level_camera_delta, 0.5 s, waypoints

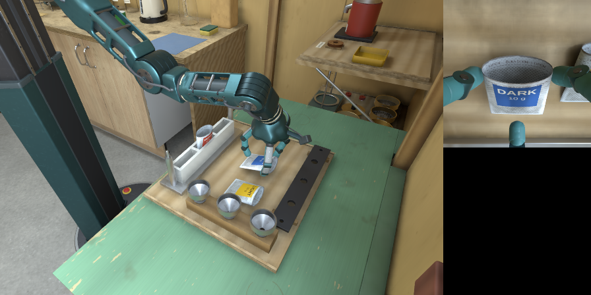R 98 502 540, -9 99 5, -89 -6 -45, 75, tips 0 -46 153, 40 23 153, -39 22 153. Base. Camera 560, -2 64 76, 100 3 0

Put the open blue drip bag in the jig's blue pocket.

R371421483461498448497t500502499i498499500m500500500 B500500500
